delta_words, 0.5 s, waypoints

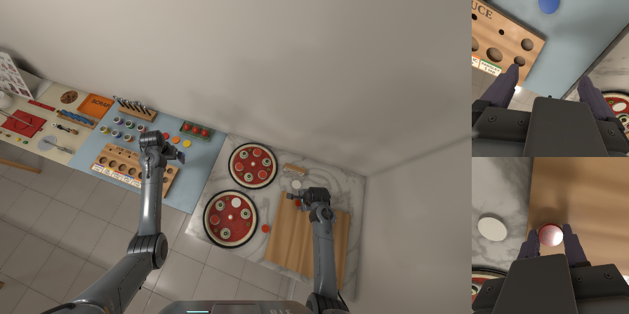R 321 899 113, 0 100 0, 5 0 -100, 38. L -303 776 293, 0 100 0, 100 0 0, 94. Base. Head 0 68. Camera 1783, 0 93 37, 100 0 0

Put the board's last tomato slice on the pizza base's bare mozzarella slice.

R left 190 up 49 away 2 tipaway 0 close 1 L right 0
